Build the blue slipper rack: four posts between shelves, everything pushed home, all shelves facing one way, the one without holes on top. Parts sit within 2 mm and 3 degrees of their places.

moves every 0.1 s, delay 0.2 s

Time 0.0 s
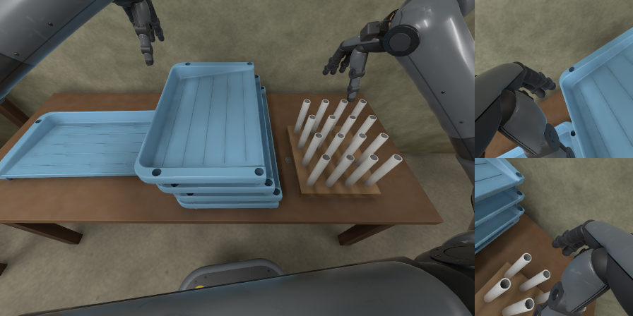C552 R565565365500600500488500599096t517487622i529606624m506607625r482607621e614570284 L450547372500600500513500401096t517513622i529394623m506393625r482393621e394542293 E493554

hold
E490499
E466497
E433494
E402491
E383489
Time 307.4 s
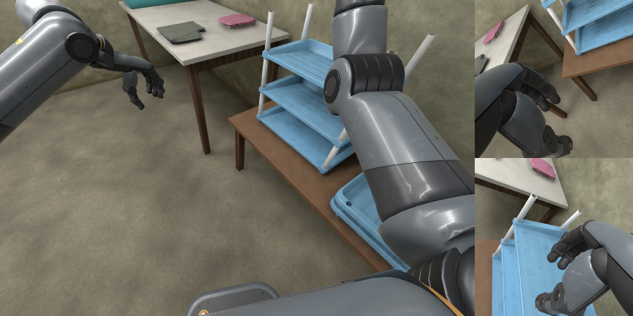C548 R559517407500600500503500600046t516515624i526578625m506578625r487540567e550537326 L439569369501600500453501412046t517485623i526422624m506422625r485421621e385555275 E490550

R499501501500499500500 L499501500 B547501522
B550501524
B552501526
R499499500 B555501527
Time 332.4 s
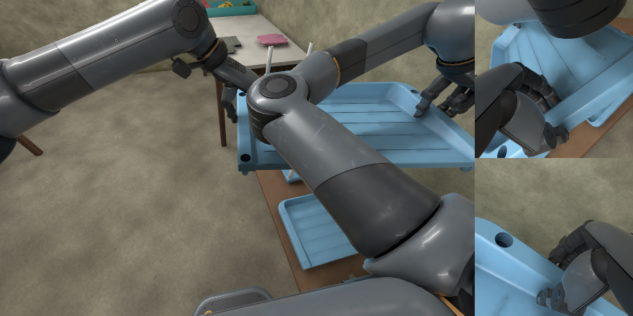C548 R620568352501600500600499499030t517519623i525566625m506566625r486543556e517548319 L504568346502600501400502500030t517474623i526427624m506427624r485428621e408539299 E490550

hold
hold
hold
hold
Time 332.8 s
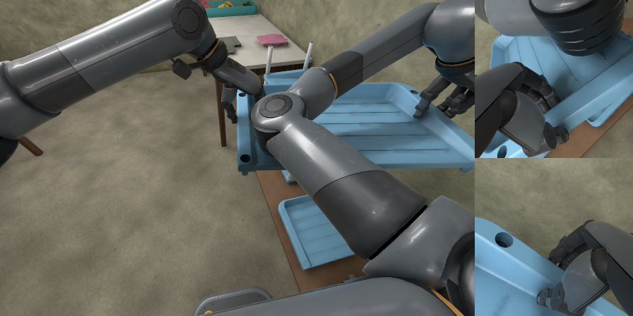C548 R620568352501600500600499499030t517519623i525566625m506566625r486543556e518551320 L504568346501600500400501500030t517474623i526428624m506427624r485428621e408539299 E490550

hold
B502500500
B506500501
B511500501
B515500501
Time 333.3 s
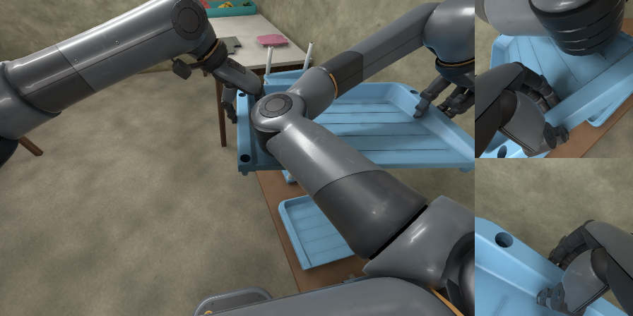C548 R620568352501600501600499499030t517519623i525566625m506566625r486543556e518551320 L504568346501600501400501500030t517474623i526428624m506427624r485428621e407539299 E490550

B519500501
B523500502
L500499500 B528500502
B531500502
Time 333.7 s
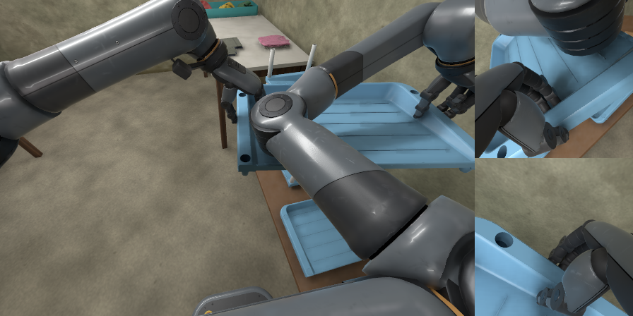C548 R620568352501600500600499499030t517519623i525566625m506566625r486543556e518551320 L504568346501600501400501500030t517474623i526428624m506427624r485428621e407539299 E490550

B535500502
B538500503
B542500503
B545500503
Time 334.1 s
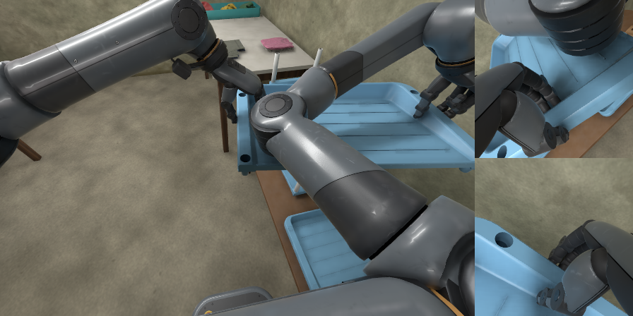C548 R620568352501600501600499499030t517519623i525566625m506566625r486543556e518551320 L504568346501600501400501500030t517474623i526428624m506427624r485428621e407539299 E490550

B549500503
B552500504
B555500504
B557500504
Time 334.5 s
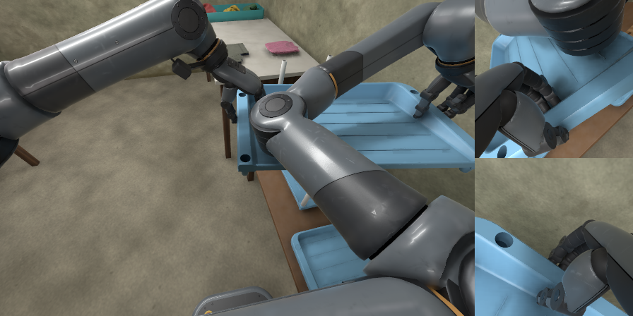C548 R620568352501600501600499499030t517519623i525566625m506566625r486543556e518551320 L504568346501600501400501500030t517474623i526428624m506427624r485428621e407539299 E490550

B560500504
B562500504
B564501504
B566501505
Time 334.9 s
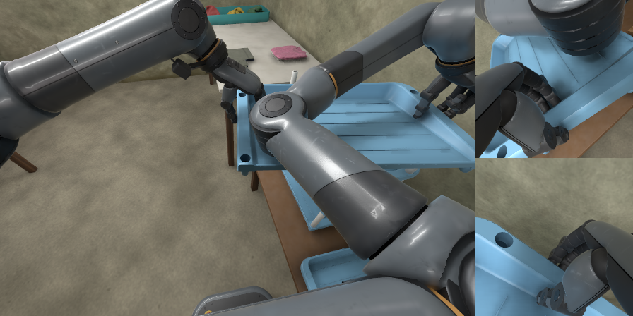C548 R620568352501600500600499499030t517519623i525566625m506566625r486543556e518551320 L504568346501600501400501500030t517474623i526428624m506427624r485428621e407539299 E490550

B568501504
B569500502
B570500502
B571500504
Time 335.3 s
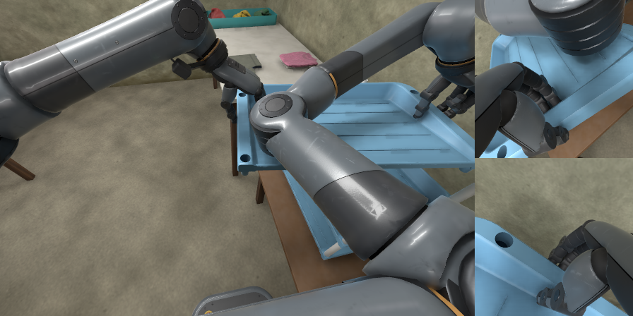C548 R620568352501600500600499499030t517519623i525566625m506566625r486543556e518551320 L504568346502600500400502500030t517474623i526428624m506427624r485428621e408539299 E490550

B571500505
B571501505
B572501505
B572500504
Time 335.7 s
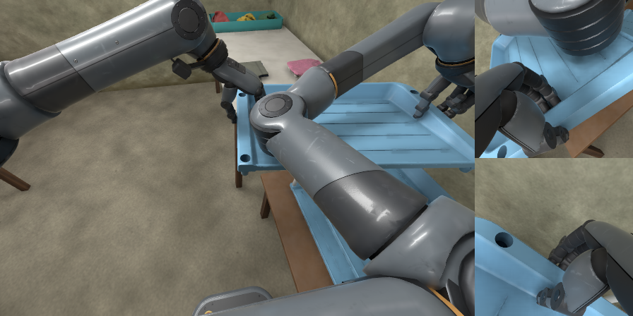C548 R620568352501600500600499499030t517519623i525566625m506566625r486543556e518551319 L504568346501600500400501500030t517474623i526428624m506427624r485428621e407539299 E490550

B572500502
B571500504
B570500505
B568500505
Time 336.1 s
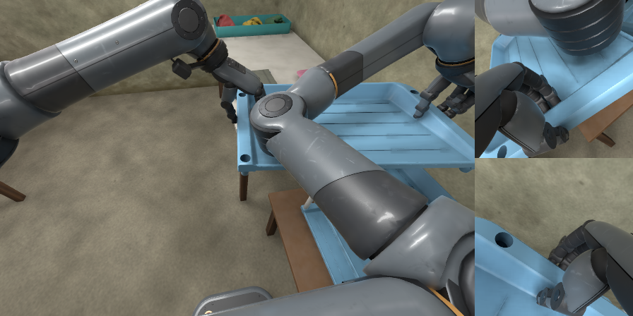C548 R620568352501600500600499499030t517519623i525566625m506566625r486543556e518551319 L504568346501600500400501500030t517474623i526428624m506427624r485428621e407539299 E490550

B567501505
B566501505
B564500503
B562500501
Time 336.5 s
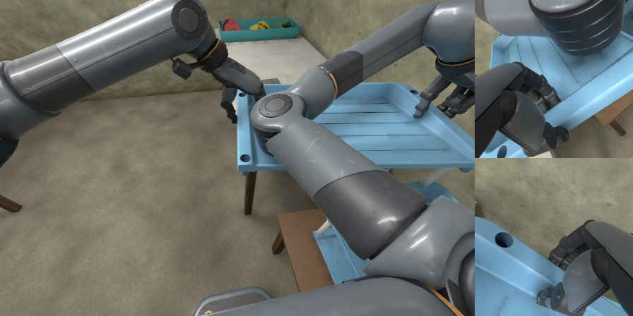C548 R620568352501600500600499499030t517519623i525566625m506566625r486543556e518551320 L504568346501600500400501500030t517474623i526428624m506427624r485428621e408539299 E490550

B560500503
B557500504
B554500504
B551500504
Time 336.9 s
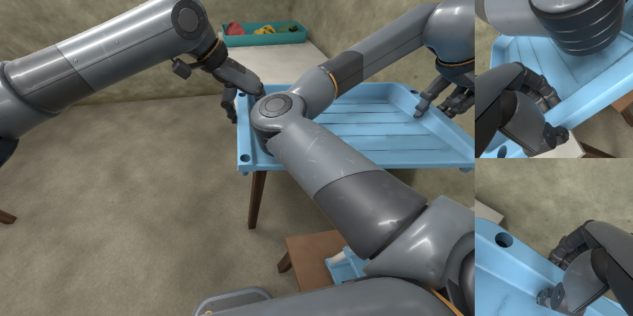C549 R620568352501600500600499499030t517519623i525566625m506566625r486543556e518551319 L504568346501600500400501500030t517474623i526428624m506427624r485428621e407539298 E490550

B548500504
B545500503
B542500503
B538500503
